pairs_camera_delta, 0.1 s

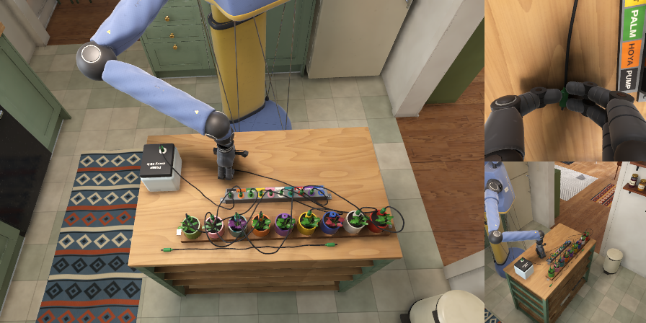R -55 34 1355, 5 49 87, -19 86 -48, 6, tips 0 -17 158, 15 10 160, -15 13 160. Base. Camera 2071, -4 -50 -87

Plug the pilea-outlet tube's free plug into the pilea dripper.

position x=+0 y=+0 z=+0 grip=-6 thumb thumb_x=+0 thumb_y=+23 thumb_z=-15 index index_x=+0 index_y=-17 index_z=-11 middle middle_x=+0 middle_y=-19 middle_z=-11 | base forward=+0 left=+0 turn_left=+0.0
